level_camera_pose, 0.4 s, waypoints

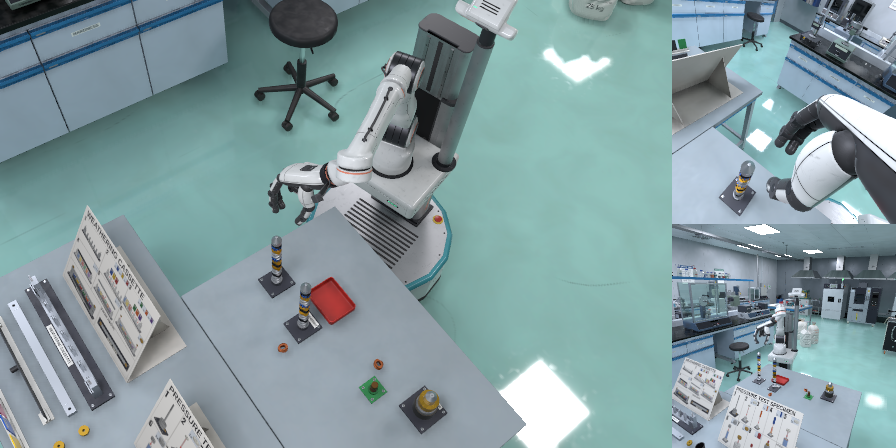R -20 1461 978, -16 97 -20, -77 0 63, 49, tips 19 32 176, 34 102 179, 9 101 178, -14 58 88, -30 56 81. Base. Camera 1805, 6 84 54, 100 -8 0
R495865495484597480423500563049t500500500i500500500m500500500r500500500l500500500 B500500500

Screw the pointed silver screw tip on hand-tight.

R496865495484597480423500563049t501499501m500501500r500500505l501500504
